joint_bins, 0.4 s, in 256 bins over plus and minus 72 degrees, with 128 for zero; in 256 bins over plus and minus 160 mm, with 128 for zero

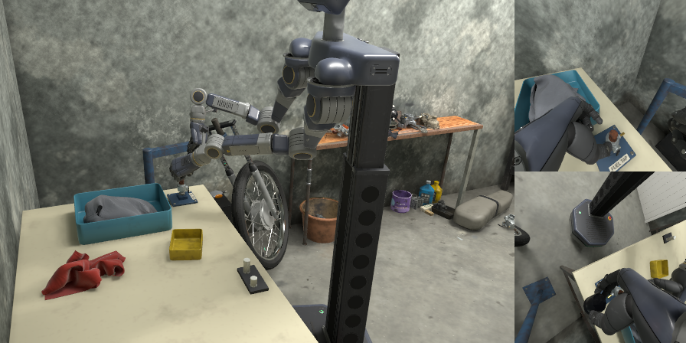R joints 61 42 -54 81 49 -103 -139, 476 -382 927, 50 -22 -84, -55 67 -50, 28, tips 16 26 124, 24 69 125, 6 68 125, -10 43 56, -22 42 51. L joints -81 50 79 63 -29 -33 24, 510 -227 903, 5 -60 -80, -100 -9 0, 22, tips 15 -21 125, 15 -72 125, 6 -44 75, -10 -40 66, -21 -39 60. Torso joints 672. Base. Camera 401 1377 1602, -10 -91 -39, -99 10 3

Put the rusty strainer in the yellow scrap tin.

128 128 128 128 128 128 128 34 128 128 128 128 128 128 128 128 128 128 128 128 128 128 128 136 130 129 107 116 143 137 33 128 126 128 128 130 128 128 128 126 128 128 128 128 128 127 128 128 128 128
